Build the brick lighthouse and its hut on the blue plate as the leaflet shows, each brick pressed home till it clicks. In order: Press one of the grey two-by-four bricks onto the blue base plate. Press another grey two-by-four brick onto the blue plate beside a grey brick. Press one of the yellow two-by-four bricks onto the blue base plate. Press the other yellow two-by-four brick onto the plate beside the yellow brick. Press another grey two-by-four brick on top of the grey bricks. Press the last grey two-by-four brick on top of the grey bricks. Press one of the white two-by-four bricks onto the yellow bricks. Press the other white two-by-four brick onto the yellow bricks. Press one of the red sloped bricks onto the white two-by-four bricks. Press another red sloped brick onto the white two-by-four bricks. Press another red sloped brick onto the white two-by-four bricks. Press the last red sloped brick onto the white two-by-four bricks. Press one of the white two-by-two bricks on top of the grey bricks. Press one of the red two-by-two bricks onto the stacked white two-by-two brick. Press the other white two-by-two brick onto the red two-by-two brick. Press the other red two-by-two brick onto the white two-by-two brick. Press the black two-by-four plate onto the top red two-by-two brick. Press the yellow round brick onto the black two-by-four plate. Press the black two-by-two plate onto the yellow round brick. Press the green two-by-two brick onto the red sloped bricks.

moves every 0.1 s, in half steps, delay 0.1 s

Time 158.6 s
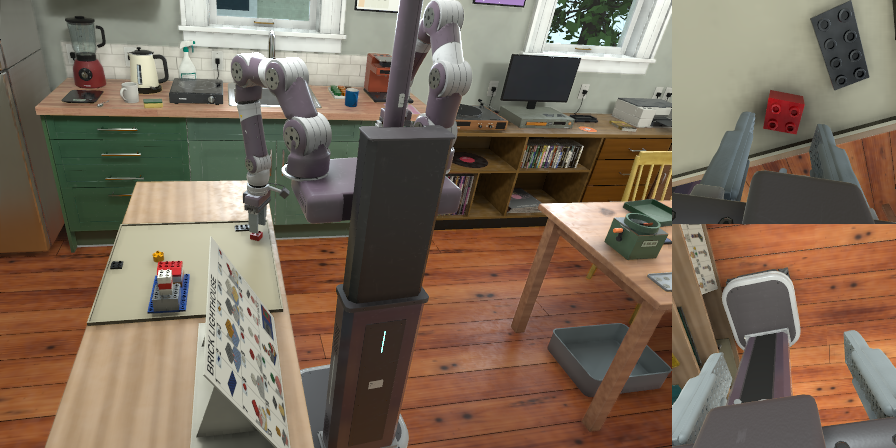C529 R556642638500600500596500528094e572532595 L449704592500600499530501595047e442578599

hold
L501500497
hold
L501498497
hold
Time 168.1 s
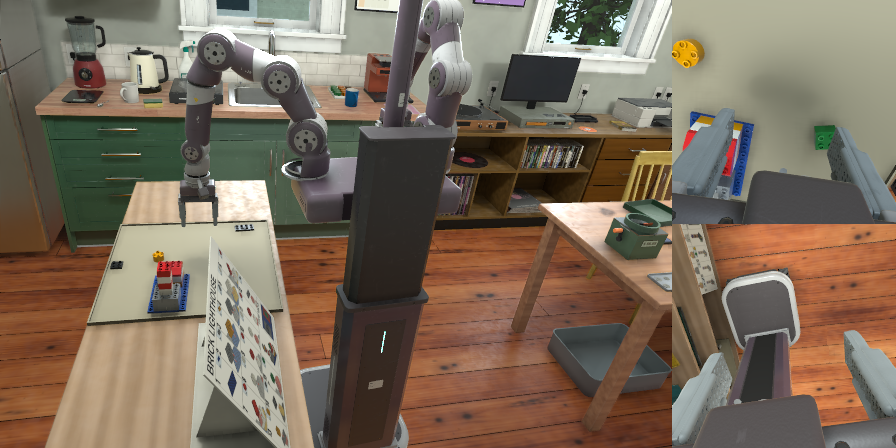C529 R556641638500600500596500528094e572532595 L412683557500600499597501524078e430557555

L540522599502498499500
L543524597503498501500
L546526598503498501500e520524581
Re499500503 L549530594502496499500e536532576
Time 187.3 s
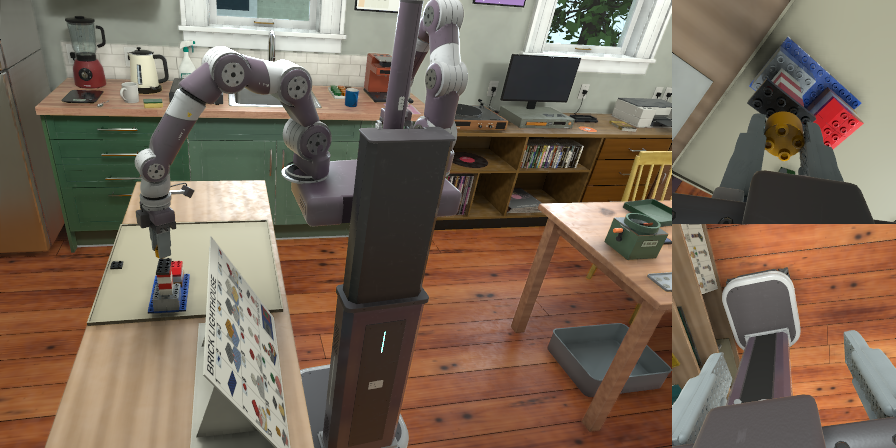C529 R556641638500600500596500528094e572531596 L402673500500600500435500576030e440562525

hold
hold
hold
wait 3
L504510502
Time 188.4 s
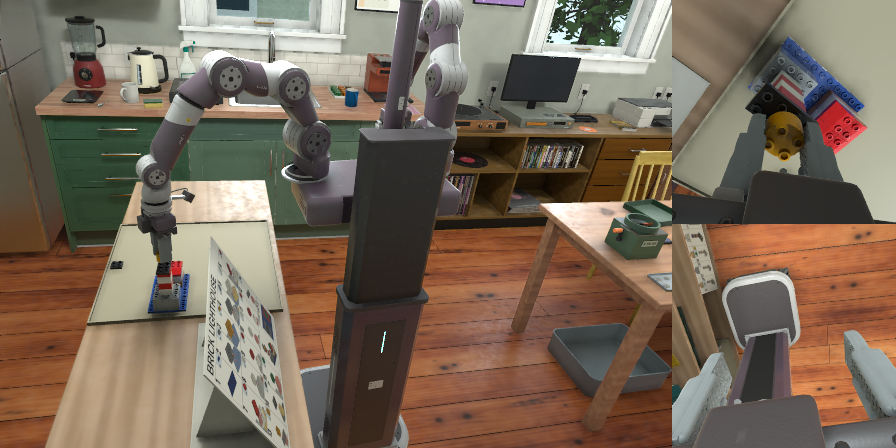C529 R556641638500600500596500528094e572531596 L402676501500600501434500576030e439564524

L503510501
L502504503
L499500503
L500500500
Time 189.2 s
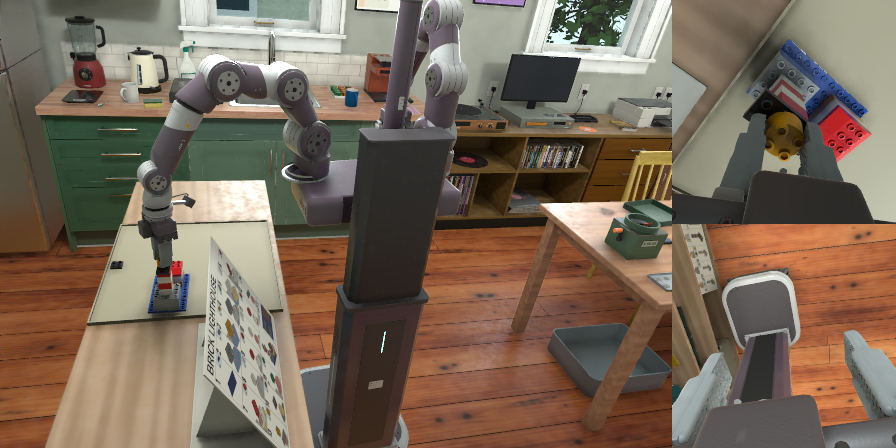C529 R556642638500600500596500528094e572531596 L402679500500600500434500576030e438566523

L504522502
L501520502
L501522502
hold
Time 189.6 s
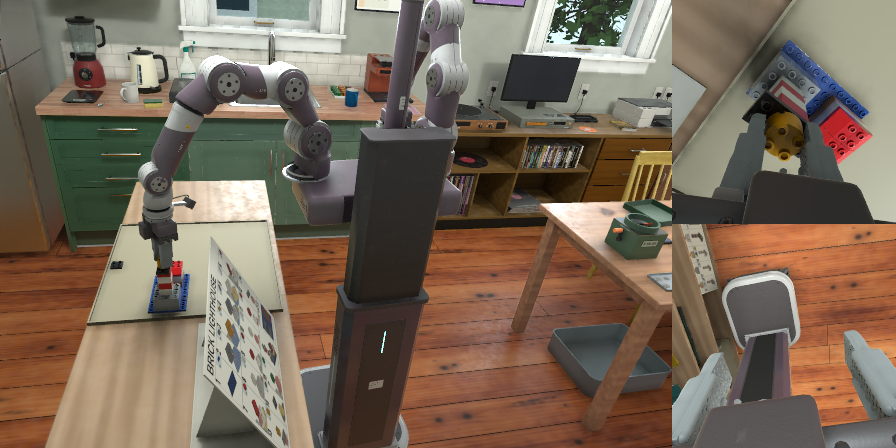C529 R557642638500600500596500528094e572531596 L402680500499600500434500576030e437567523

hold
L501510502
L502500503502500499514
L501498502
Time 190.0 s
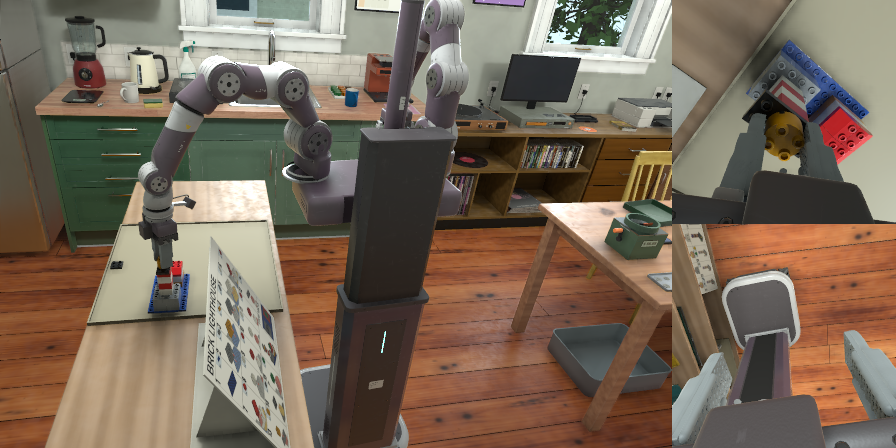C529 R557642638500600500596500528094e572531596 L402680500499600500434500576030e437567523

L501496502
hold
L504492502
L503480501
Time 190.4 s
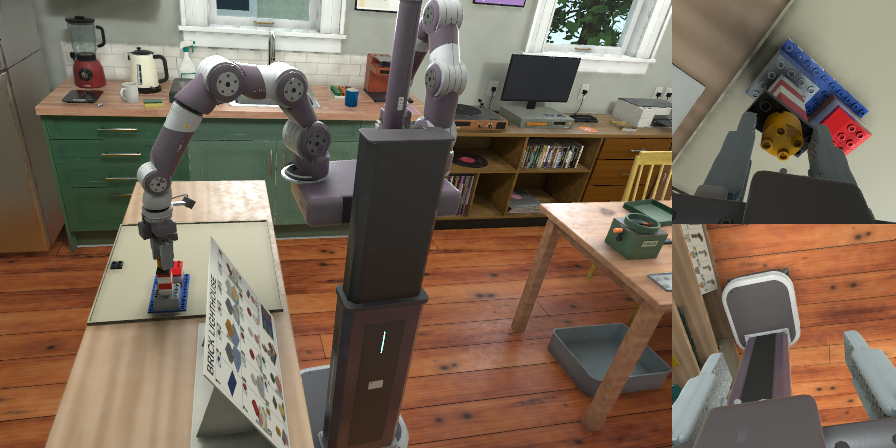C529 R556641638500600500596500528094e572531596 L402680501500600500434500576044e438567523

L497468502
L476462507500504500500
L454464516500510500503
L430482527500514500500
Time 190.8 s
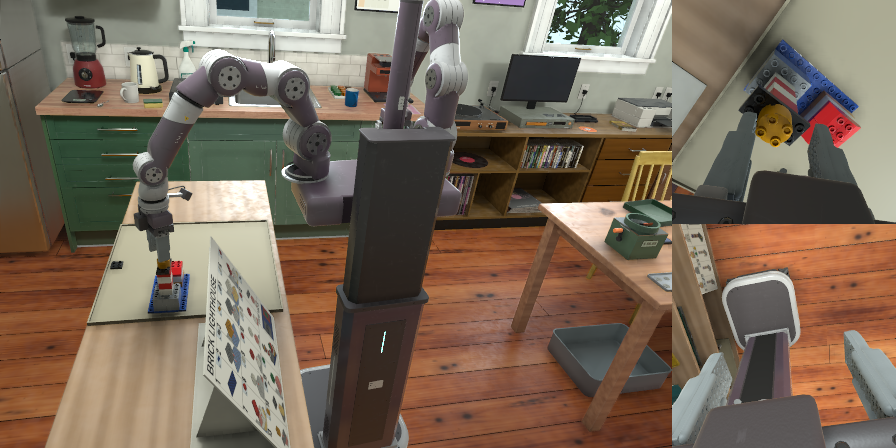C529 R556641638500600500596500528094e572531596 L399674501500600500436500577044e438564525

L415502536500518500500
L410516544500520500500
L411526550500520500500
L418534558499522503500
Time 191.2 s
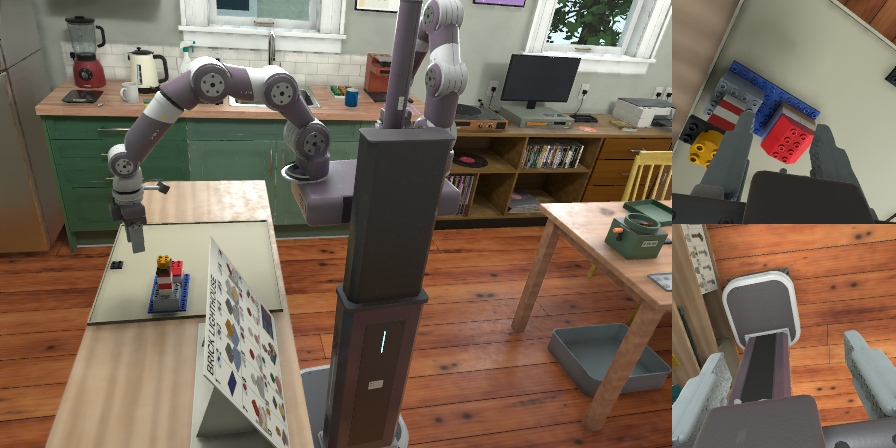C529 R556641638500600500596500528094e572531596 L381675509501600500447500585047e429569529

L425540563499522503500
L434544565501520502500
L440550568501520502500
L445556572499522503500
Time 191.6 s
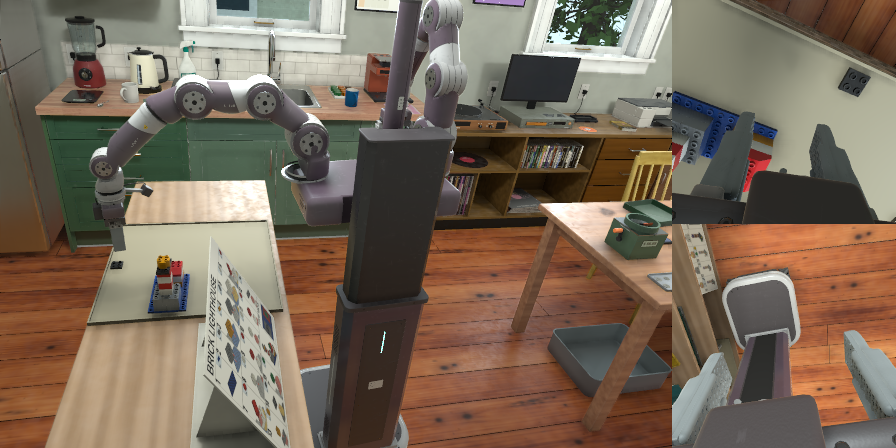C529 R556642638500600500596500528094e572531596 L365684522501600500460501592047e419582536

L451560571499522503500
L461564565502520503500
L471566554502518503500
L484556535501512502500
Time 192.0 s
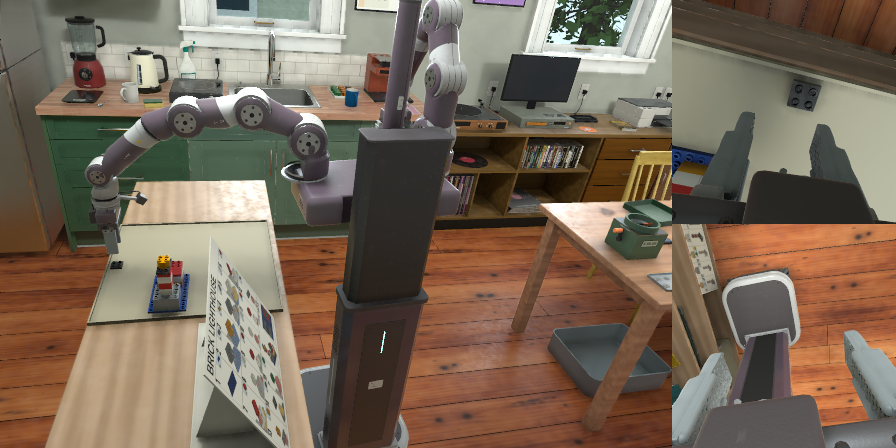C529 R556642638500600500596500528094e572531596 L355697536501600500474500597047e412597544

L494540517
L499522505
hold
hold
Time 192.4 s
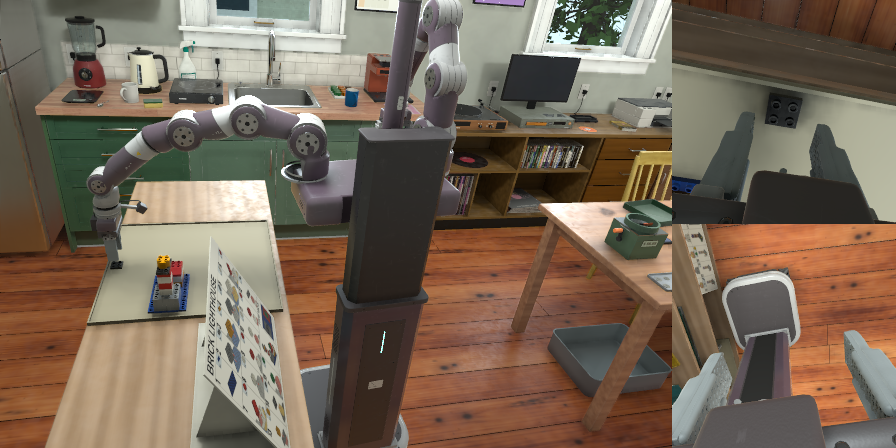C529 R556642638500600500596500528094e572531596 L353704540500600500478500598047e410607546

hold
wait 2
L503498498
hold
hold
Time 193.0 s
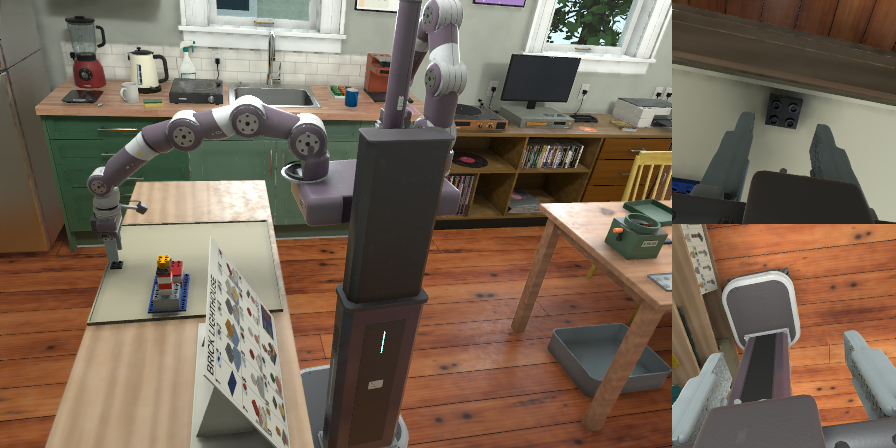C529 R556642638500600500596500528094e572531596 L353704539500600500478500598047e410607546

hold
L503510501
L500524500
L500534500
L502536499
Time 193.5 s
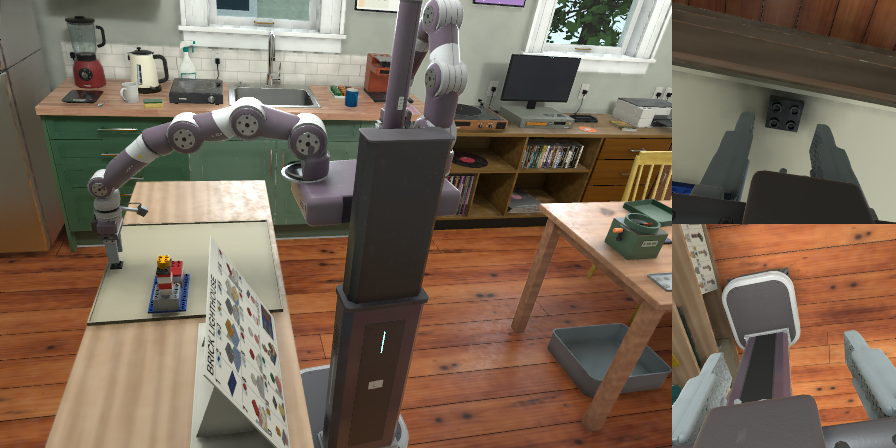C529 R556642638500600500596500528094e572531596 L353707539500600500478500598047e410610546

L502528499
L503518501
L503508501
hold
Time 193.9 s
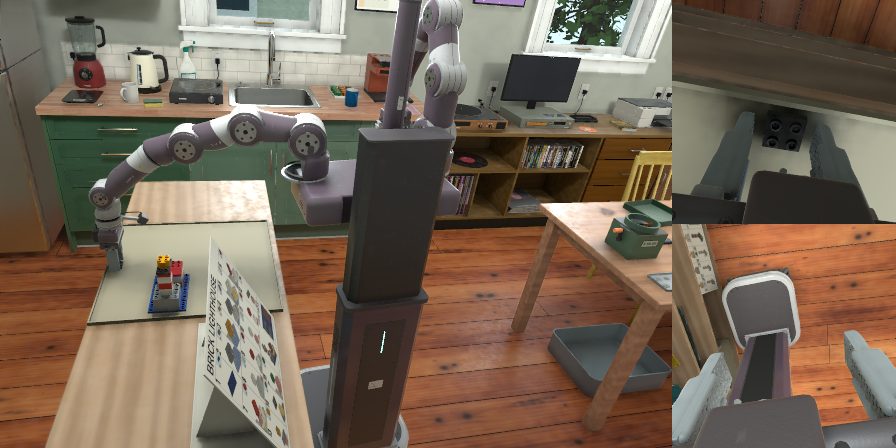C529 R556642638500600500596500528094e572531596 L353713539500600500478500598047e410616546

hold
L502496499500500500460
L502498499500500500460
L503498501500500500469
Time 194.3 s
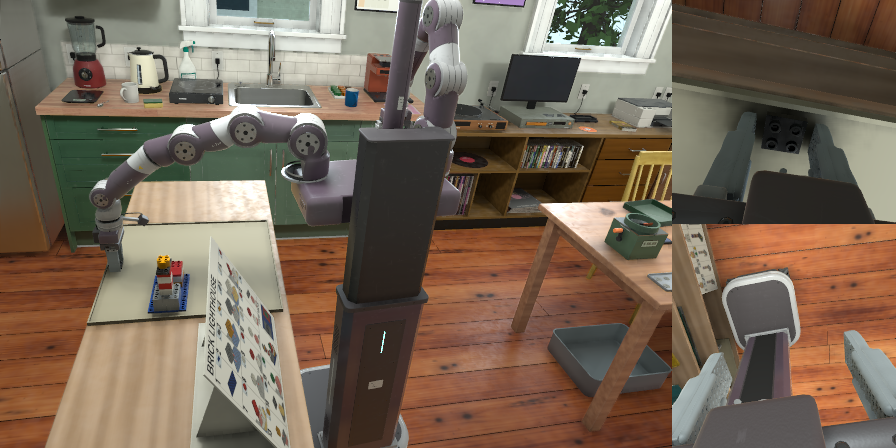C529 R556642638500600500596500528094e572531596 L353714539500600500478500598031e410616546

L503498501
hold
hold
L503482498
L509462495
